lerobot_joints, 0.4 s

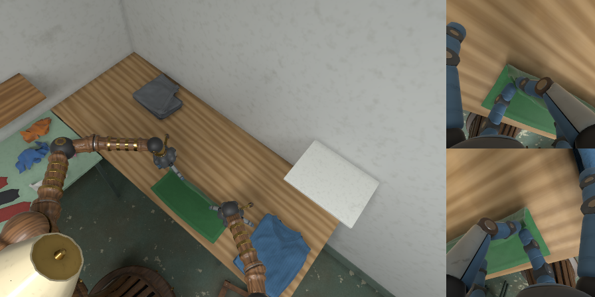R joints 41 86 -104 100 -105 68 44, 746 -153 927, 21 7 -97, -92 -32 -22, 2, tips 0 -13 178, 121 0 176, 0 9 181, -116 0 177. L joints 56 80 -98 100 -110 74 37, 746 307 928, 22 -4 -97, 96 -18 22, 0, tips 0 1 177, 116 0 177, 5 -19 177, -116 0 177. Torso joints 362. Base. Camera 295 -377 2520, 40 29 -87, 66 -75 6
{"right_j1.pos": 40.8, "right_j2.pos": 86.2, "right_j3.pos": -103.6, "right_j4.pos": 99.6, "right_j5.pos": -105.4, "right_j6.pos": 67.5, "right_j7.pos": 43.7, "right_grip.pos": 1, "right_thumb_x.pos": 0.0, "right_thumb_y.pos": -12.5, "right_thumb_z.pos": 178.1, "right_index_x.pos": 120.6, "right_index_y.pos": -0.2, "right_index_z.pos": 175.5, "right_middle_x.pos": -0.3, "right_middle_y.pos": 8.7, "right_middle_z.pos": 180.6, "right_ring_x.pos": -115.5, "right_ring_y.pos": -0.1, "right_ring_z.pos": 177.0, "left_j1.pos": 55.6, "left_j2.pos": 79.8, "left_j3.pos": -97.7, "left_j4.pos": 99.9, "left_j5.pos": -109.6, "left_j6.pos": 73.8, "left_j7.pos": 36.5, "left_grip.pos": 0, "left_thumb_x.pos": 0.0, "left_thumb_y.pos": 1.2, "left_thumb_z.pos": 176.9, "left_index_x.pos": 115.9, "left_index_y.pos": 0.0, "left_index_z.pos": 177.2, "left_middle_x.pos": 4.7, "left_middle_y.pos": -18.9, "left_middle_z.pos": 176.6, "left_ring_x.pos": -115.7, "left_ring_y.pos": -0.1, "left_ring_z.pos": 177.2, "t1.pos": 362.4, "forward.pos": 0.0, "left.pos": 0.0, "turn_left.pos": 0.0}

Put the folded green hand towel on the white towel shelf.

{"right_j1.pos": 48.6, "right_j2.pos": 84.4, "right_j3.pos": -106.6, "right_j4.pos": 111.9, "right_j5.pos": -118.9, "right_j6.pos": 60.4, "right_j7.pos": 47.7, "right_grip.pos": 0, "right_thumb_x.pos": 0.0, "right_thumb_y.pos": 1.1, "right_thumb_z.pos": 169.8, "right_index_x.pos": 120.4, "right_index_y.pos": -0.2, "right_index_z.pos": 175.7, "right_middle_x.pos": -0.1, "right_middle_y.pos": -16.9, "right_middle_z.pos": 163.5, "right_ring_x.pos": -115.7, "right_ring_y.pos": -0.1, "right_ring_z.pos": 176.7, "left_j1.pos": 64.3, "left_j2.pos": 77.0, "left_j3.pos": -100.9, "left_j4.pos": 111.9, "left_j5.pos": -121.3, "left_j6.pos": 67.4, "left_j7.pos": 41.4, "left_grip.pos": 0, "left_thumb_x.pos": 0.0, "left_thumb_y.pos": -10.4, "left_thumb_z.pos": 169.0, "left_index_x.pos": 116.6, "left_index_y.pos": 0.0, "left_index_z.pos": 176.6, "left_middle_x.pos": 0.2, "left_middle_y.pos": -2.5, "left_middle_z.pos": 167.1, "left_ring_x.pos": -116.1, "left_ring_y.pos": -0.1, "left_ring_z.pos": 176.8, "t1.pos": 362.2, "forward.pos": 0.1, "left.pos": 0.0, "turn_left.pos": 0.0}
